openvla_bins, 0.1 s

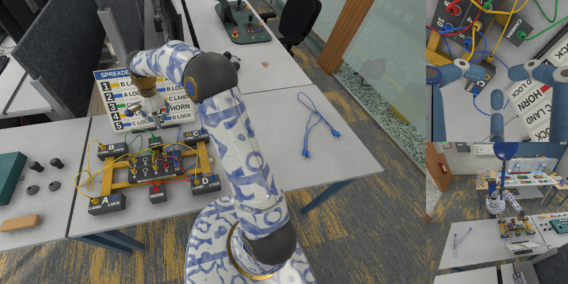R -216 -79 767, -1 59 81, -29 -77 56, 32, tips 0 -24 132, 21 12 132, -21 12 132. Base. Camera 1585, 0 -58 -81

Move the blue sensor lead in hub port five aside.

128 130 133 128 134 137 46 128 127 130 131 130 130 124 130 130 128 128 128
